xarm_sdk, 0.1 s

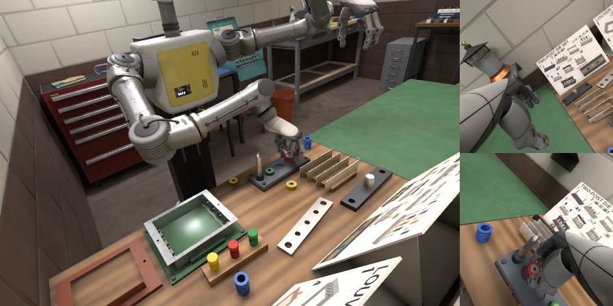R 569 98 52, 0 0 -100, 92 38 0, 23, tips 15 31 134, 26 70 135, 7 70 135, -11 46 60. L 615 336 363, 0 0 -100, -100 0 0, 66, tips 12 -10 134, 25 -92 136, 6 -92 136, -11 -44 71. Base. Camera 1066 -433 534, -73 44 -53, 58 80 -13
right.set_servo_cartesian([568.6, 98.5, 51.6, 179.9, 0.1, 112.5])
right.set_gripper_position(188)
right.move_thumb(15.4, 31.0, 133.7)
right.move_index(25.9, 70.3, 135.1)
right.move_middle(6.8, 70.0, 134.9)
right.move_ring(-11.1, 46.1, 60.4)
left.set_servo_cartesian([614.9, 335.9, 362.8, 179.9, -0.1, -90.0])
left.set_gripper_position(538)
left.move_thumb(11.9, -9.9, 134.1)
left.move_index(25.4, -91.8, 135.5)
left.move_middle(6.4, -91.6, 135.7)
left.move_ring(-10.7, -43.7, 71.2)
base.move(0.0, 0.0, 0.0)

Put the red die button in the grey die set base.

right.set_servo_cartesian([566.8, 102.4, 47.3, 179.9, -0.1, 112.6])
right.set_gripper_position(67)
right.move_thumb(17.4, 57.3, 124.6)
right.move_index(23.6, 56.0, 130.4)
right.move_middle(5.9, 56.3, 129.0)
left.set_servo_cartesian([614.9, 335.2, 363.0, 179.9, 0.0, -90.0])
left.move_thumb(11.7, -9.7, 134.1)
left.move_index(25.1, -91.7, 135.5)
left.move_middle(6.4, -91.8, 135.7)
left.move_ring(-10.7, -43.9, 71.0)
